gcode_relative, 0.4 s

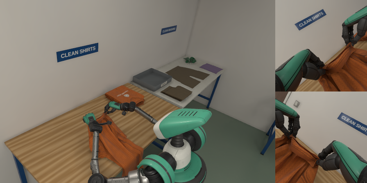R 709 -50 999, 49 30 -82, 76 30 57, 0, tips 17 39 125, 22 52 126, 7 48 126, -13 47 121, -27 49 109. L 706 105 998, 51 -27 -82, -77 28 -57, 0, tips 14 -38 124, 21 -52 126, 3 -50 125, -13 -47 121, -28 -49 109. Base. Camera -195 824 1964, 50 -70 -51, -77 -63 11

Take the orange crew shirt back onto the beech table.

T1 G91 G1 X0.0 Y0.0 Z0.0 A0.0 B0.0 C0.0 S0.3
M100 (base) 66.4 1.6 0.1
